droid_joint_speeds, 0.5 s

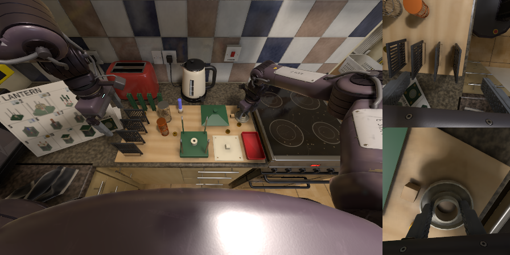R joints 91 33 -119 61 -66 14 -90, 592 -302 35, 0 0 -100, 50 -86 0, 43. L joints 144 59 -128 124 -84 26 57, 393 271 268, 0 0 -100, -100 0 0, 110. Torso joints 841. Base. Head 0 57. Camera 126 0 628, 54 0 -84, 0 -100 0

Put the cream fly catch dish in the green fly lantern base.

[0.00, 0.01, 0.00, 0.02, 0.01, -0.02, 0.01, 0.70, 0.00, 0.00, 0.00, 0.00, 0.00, 0.00, 0.00, 0.00, 0.000, 0.000, 0.000, 0.000, 0.00, 0.00]
